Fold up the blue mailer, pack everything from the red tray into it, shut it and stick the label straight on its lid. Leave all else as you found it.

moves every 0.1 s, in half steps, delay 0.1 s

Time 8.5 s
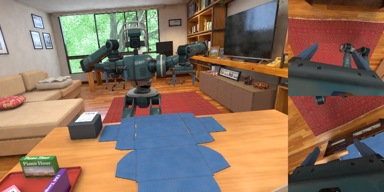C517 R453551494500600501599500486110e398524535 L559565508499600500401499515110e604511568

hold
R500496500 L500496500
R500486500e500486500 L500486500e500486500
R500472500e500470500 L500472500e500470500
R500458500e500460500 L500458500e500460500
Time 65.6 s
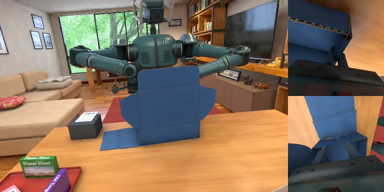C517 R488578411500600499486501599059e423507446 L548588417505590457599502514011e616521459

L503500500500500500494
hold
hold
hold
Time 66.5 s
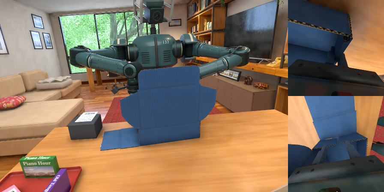C517 R487578411500600499486501599058e422507446 L549589417507589456599500515010e615522458

R494514501 L500532500
L499528502
L499530502
hold
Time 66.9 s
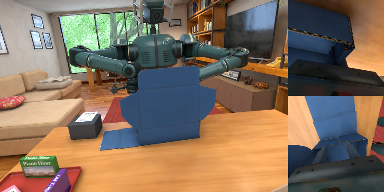C517 R487578411501600499486501599058e422507446 L549592417507590457599499515010e615523458

L498526499
R498512499
hold
L498524499497500500490
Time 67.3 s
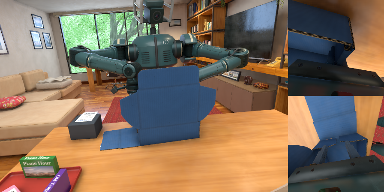C517 R487578411500600499486501599058e422507446 L549592417507591458599499515010e615523458

R498506499 L500512500
R498502499500500500500 L501500498500500500500
R498500499 L500498500
hold
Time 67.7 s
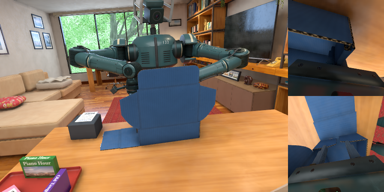C517 R486578411500600499486501599059e422507446 L549592417507591458599499514009e615523458

L500498500
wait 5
R502502501
hold
R500500503
hold
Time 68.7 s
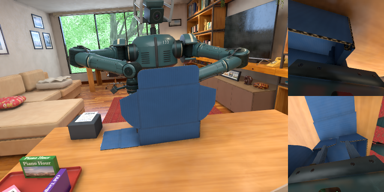C517 R487578411500600499486501599059e422507446 L549592417508591458599498514009e615523458

hold
hold
B500499502
B500498513
B501495531
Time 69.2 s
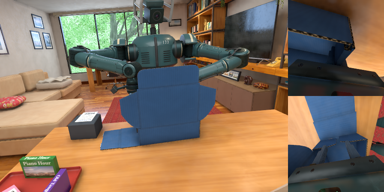C517 R487578411500600499485501599059e422507445 L549592417508591458599498515009e615523460

B503493547
B503491556
B503491558
B503492552
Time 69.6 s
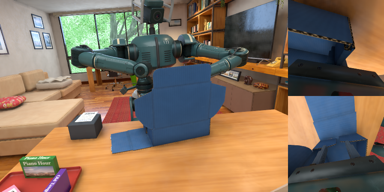C517 R502578407500600499471501596059e434507430 L562592422514591460596499529009e622523475

B502494539
B501497521
hold
hold
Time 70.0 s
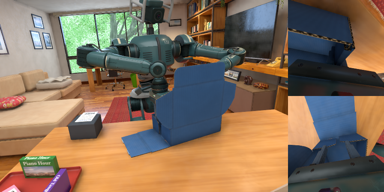C517 R512578405500600499461501592059e440507423 L571592427517591461592499538009e624523483

hold
hold
R500496500 L500500500500500500500
R493480502500498500500 L500506500
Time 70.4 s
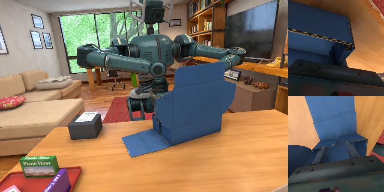C517 R512578405501600499462501592059e440507423 L571592427518591461592498538009e624523483

R484464500500492500492 L500512500
R467468497500470500500 L500516500
R448484492500446500483 L499522502
R434496486500430503500
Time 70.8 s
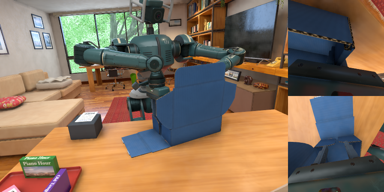C517 R506571405501600499447501585047e433504426 L571592427517591462592499538009e624523483

R426504480500422503493
R422512476500416503500
R418520471500414503503
R419530464502418504500
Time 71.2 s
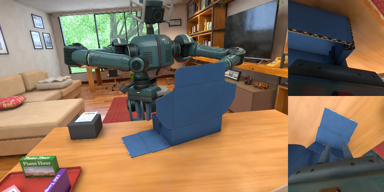C517 R490573401500600500408500539035e420506431 L571592427517591462592498538009e624523483

R421542455502426504509e467512520
R426550449499432504500e475510516
R428554449499438504504
R441556456499450504500
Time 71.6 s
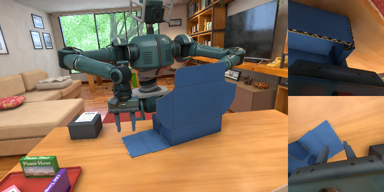C517 R474581393499600500400499491046e415508434 L571592427517591462592498538009e624523483

R458552467500464503500
R479546481499480502500
R495538493
R500530497
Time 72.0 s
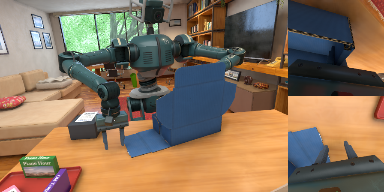C517 R465593386497600499407497463050e415513434 L571592427517591462592498538009e624523483

R501522498500500500500
R501512498
hold
hold
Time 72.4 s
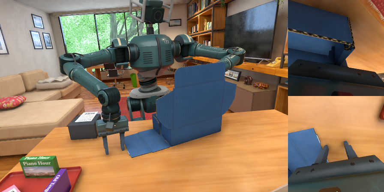C517 R464596385497600498407497463050e415514434 L571592427517591462592498538009e624523483

R507506501
R514504501
R520502503
R522502505
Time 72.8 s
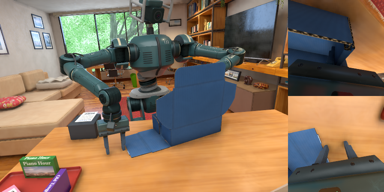C517 R466596386497600498407497463050e416514434 L571592427517591462592498538009e624523483

R513500503
R507496501
R507486501501500498500
R512474501502500494500
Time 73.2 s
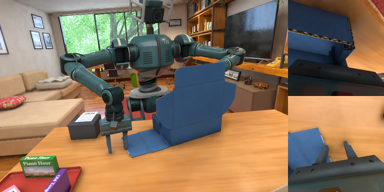C517 R467595386496600498407496463049e417514433 L571592427518591462592498538009e624523483

R518464504506500482500
R527458508513498467500
R537466514513500449500
R546478519509504433500
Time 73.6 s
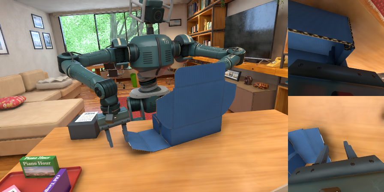C517 R471587387519598505409520464049e411513437 L571592427518591462592498538009e624523483

R554488522506508428500
R554496522504510427500
R549498518504512434500
R544498515505514445503
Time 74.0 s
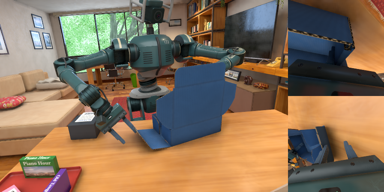C517 R482585392566575504429564471050e402520446 L571592427517591462592498538009e624523483

R546484516504510460500
R548470517505506471513
R557472522507500478500e507506495
R564484525511496480523e517512485
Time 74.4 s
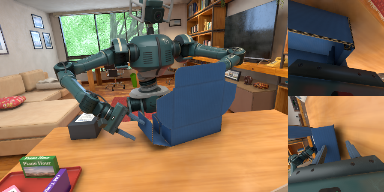C517 R492580396583556503446581478066e401523448 L571592427517591462592498538009e624523483

R566492526511496480500e521520483
R564498525508498483513
R558502523501498498500
R551504520493500515495
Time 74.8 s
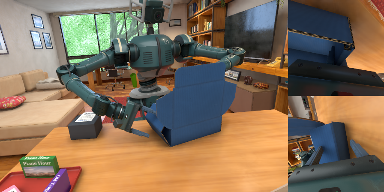C517 R505578401588546507456588482088e404527446 L571592427517591462592498538009e624523483

R545506518485504532500
R538508513479508539492
R529510508476508540500
R521512506475506541500
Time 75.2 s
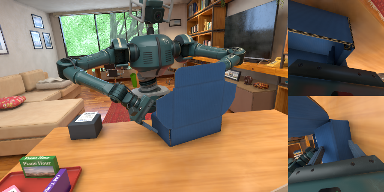C517 R514579405575566497436572474078e409519439 L571592427517591462592498538009e624523483

R515516504475506541495
R507522501472506545500
R501524496471506546492e562476467
R496524492472506545500e565482470
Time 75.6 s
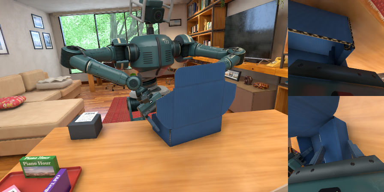C517 R517583406547585477414537464065e423505429 L571592427517591462592498538009e624523483

R492524491475506541488e565488472
R491524493479504537500
R489524494485502532485
R488522493490500525500
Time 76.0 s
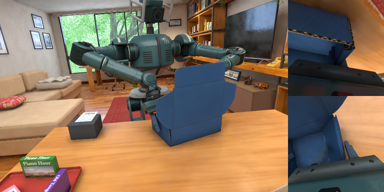C517 R515588405522590461407506463045e436504424 L571592427517591462592498538009e624523483

R489516494492500519487
R494510495495500516500
R495504496497500510495
R494500495501500498500
